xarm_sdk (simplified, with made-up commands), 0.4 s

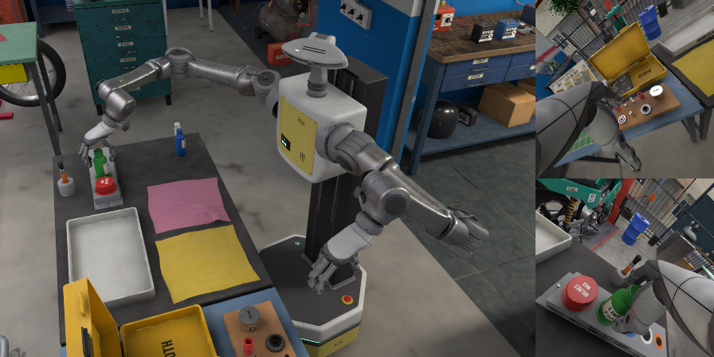R 708 -373 105, 0 0 -100, 98 -17 0, 58, tips 13 14 134, 25 88 135, 7 88 135, -11 87 132. L 381 556 246, 0 0 -100, -100 0 0, 104, tips 9 10 133, 25 -112 135, 6 -113 135, -11 -113 131. Base. Camera 930 1114 1108, -42 -67 -61, -86 51 3
right.set_servo_cartesian([707.8, -373.0, 104.8, 179.9, -0.2, 80.0])
right.set_gripper_position(473)
right.move_thumb(12.6, 14.2, 133.9)
right.move_index(25.4, 88.3, 135.4)
right.move_middle(6.6, 87.9, 135.1)
right.move_ring(-11.2, 86.5, 131.6)
left.set_servo_cartesian([381.2, 556.0, 245.5, 179.9, -0.1, -90.0])
left.set_gripper_position(850)
left.move_thumb(8.8, 9.9, 133.1)
left.move_index(24.9, -112.5, 134.8)
left.move_middle(6.5, -112.6, 135.3)
left.move_ring(-11.4, -113.3, 131.3)
base.move(0.0, 0.0, 0.0)

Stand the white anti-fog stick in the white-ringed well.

right.set_servo_cartesian([707.8, -372.9, 117.2, 179.9, -0.2, 80.0])
right.set_gripper_position(474)
right.move_thumb(12.7, 14.0, 133.9)
right.move_index(25.4, 88.1, 135.4)
right.move_middle(6.6, 88.2, 135.1)
right.move_ring(-11.1, 87.6, 131.6)
left.set_servo_cartesian([381.0, 556.0, 245.6, 179.9, -0.1, -90.0])
